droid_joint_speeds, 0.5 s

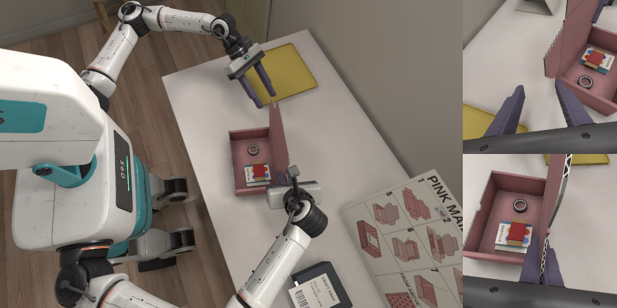R joints 104 34 -100 75 -50 65 -50, 568 -60 108, 6 61 -79, 99 -10 0, 2. L joints 101 60 -93 91 -61 55 -30, 586 204 130, 40 -61 -68, -83 -56 3, 55. Torso joints 215. Base. Camera 401 -265 863, 4 38 -93, 98 -20 -4

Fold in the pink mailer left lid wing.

[0.00, 0.00, 0.00, 0.00, 0.00, 0.00, 0.00, 1.00, -0.13, -0.08, 0.14, -0.38, 0.30, 0.25, -0.60, 0.57, 0.000, 0.000, 0.000, 0.000]
